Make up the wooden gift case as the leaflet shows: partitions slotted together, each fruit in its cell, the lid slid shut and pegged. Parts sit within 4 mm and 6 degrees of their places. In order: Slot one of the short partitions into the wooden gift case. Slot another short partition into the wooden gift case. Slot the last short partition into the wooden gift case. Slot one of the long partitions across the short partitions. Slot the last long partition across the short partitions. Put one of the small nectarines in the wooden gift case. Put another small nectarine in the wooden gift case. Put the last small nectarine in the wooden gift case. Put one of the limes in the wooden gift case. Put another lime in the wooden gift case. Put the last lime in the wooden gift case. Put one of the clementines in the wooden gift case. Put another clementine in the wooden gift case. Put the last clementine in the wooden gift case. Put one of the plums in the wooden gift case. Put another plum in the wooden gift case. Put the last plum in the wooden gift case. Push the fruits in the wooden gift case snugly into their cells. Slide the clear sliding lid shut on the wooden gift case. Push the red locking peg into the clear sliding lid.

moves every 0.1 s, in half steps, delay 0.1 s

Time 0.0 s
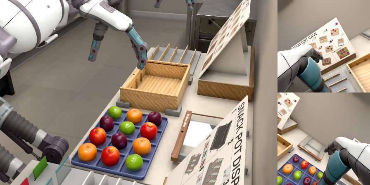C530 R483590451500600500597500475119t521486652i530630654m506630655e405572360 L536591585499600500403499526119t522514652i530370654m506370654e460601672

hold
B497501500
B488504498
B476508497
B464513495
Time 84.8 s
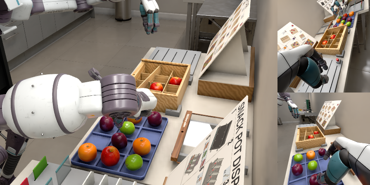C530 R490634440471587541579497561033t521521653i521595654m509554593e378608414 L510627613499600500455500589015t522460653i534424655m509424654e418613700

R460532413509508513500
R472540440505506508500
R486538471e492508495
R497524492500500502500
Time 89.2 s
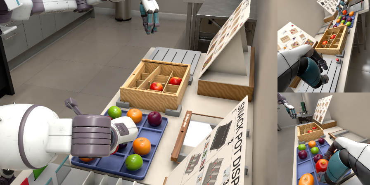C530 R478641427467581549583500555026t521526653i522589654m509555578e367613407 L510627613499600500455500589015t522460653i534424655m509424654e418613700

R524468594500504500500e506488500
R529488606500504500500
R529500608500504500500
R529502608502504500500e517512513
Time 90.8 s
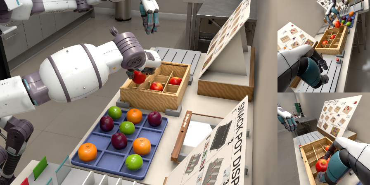C530 R499632514473581552589501546026t521526653i522589654m509555578e391611425 L510627613499600500455500589015t522460653i534424655m509424654e418613700

R527500610500506498500e547494551
R527500610e545494553
R527498608500504498500e546490557
R527500604500506500500e544488559
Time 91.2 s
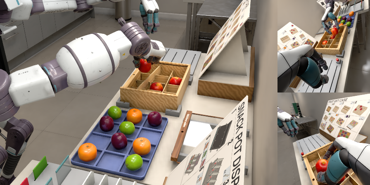C530 R505632537474581553590501543026t521526653i522589654m509555578e401610436 L510627613499600500455500589015t522460653i534424655m509424654e418613700

R524500590e537488553
R518500565500504498500
R510500537
R505498514
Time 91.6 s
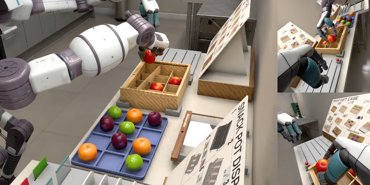C530 R510632556475581553591501541026t521526653i522589654m509555578e409608448 L510627613499600500455500589015t522460653i534424655m509424654e418614700

hold
hold
hold
R500516502
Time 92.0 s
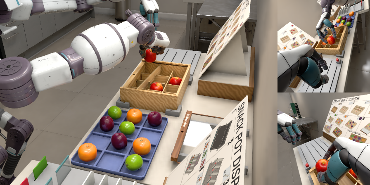C530 R510632558476581554592500540026t521526653i522589654m509555578e410608449 L510627613499600500455500589015t522460653i534424655m509424654e418613700

R500534502
R500546504
R502546504e498522502
R502544502e498518502
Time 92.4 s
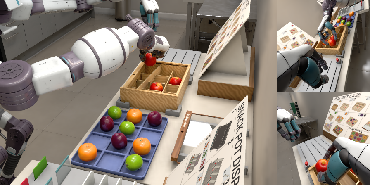C530 R510638559476581554592500540026t521526653i522589654m509555578e409611449 L510627613499600500455500589015t522460653i534424655m509424654e418613700

R500538500e496518500
R498532500e496518500
R498528500e498514500
R500520502
